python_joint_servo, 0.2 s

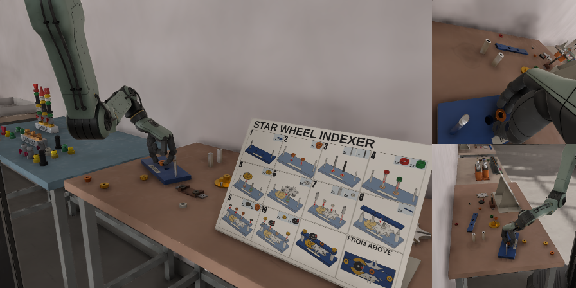R joints -59 15 83 -37 -106 97, 429 345 42, 0 0 -100, 70 -71 0, 26, tips 19 33 148, 31 79 150, 9 79 150, -13 49 79. Torso joints 776. Base. Camera 7 -821 442, 47 84 -27, 87 -49 -1
arm.servo_j([-1.035, 0.267, 1.451, -0.648, -1.842, 1.691])
arm.gripper.move(0.026)
arm.move_thumb(0.019, 0.033, 0.148)
arm.move_index(0.031, 0.079, 0.150)
arm.move_middle(0.009, 0.079, 0.150)
arm.move_ring(-0.013, 0.049, 0.079)
torso.move(0.776)
base.move(0.000, 0.000, 0.000)

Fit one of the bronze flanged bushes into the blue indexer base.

arm.gripper.move(0.017)
arm.move_thumb(0.019, 0.038, 0.148)
arm.move_index(0.031, 0.073, 0.150)
arm.move_middle(0.008, 0.073, 0.150)
arm.move_ring(-0.013, 0.049, 0.080)
